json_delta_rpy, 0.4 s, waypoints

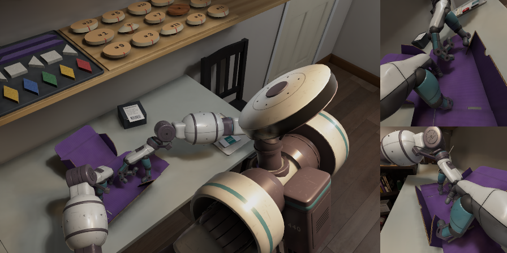R 585 78 849, -31 41 -86, 58 79 17, 36, tips 23 20 140, 23 97 141, 9 55 93. L 649 181 823, 1 0 -100, -45 89 0, 51, tips 22 -9 154, 22 -107 154, 9 -54 93. Base. Camera -151 662 2087, 45 -56 -69, -73 -67 7

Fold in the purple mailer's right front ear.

{"right": {"position": {"x": 4.7, "y": -17.7, "z": 26.7}, "rotation": {"roll": 0.1, "pitch": 0.0, "yaw": -1.7}, "thumb": {"thumb_x": 0.6, "thumb_y": -0.2, "thumb_z": 0.2}, "index": {"index_x": 0.0, "index_y": 0.1, "index_z": 0.0}, "middle": {"middle_x": 0.0, "middle_y": 0.0, "middle_z": 0.1}}, "left": {"position": {"x": -1.2, "y": 2.7, "z": -19.3}, "rotation": {"roll": -0.6, "pitch": -0.2, "yaw": -0.7}, "grip": 0.31, "thumb": {"thumb_x": -2.0, "thumb_y": -3.0, "thumb_z": -0.1}, "index": {"index_x": 1.8, "index_y": 8.4, "index_z": 0.3}, "middle": {"middle_x": 0.0, "middle_y": 0.0, "middle_z": 0.1}}}
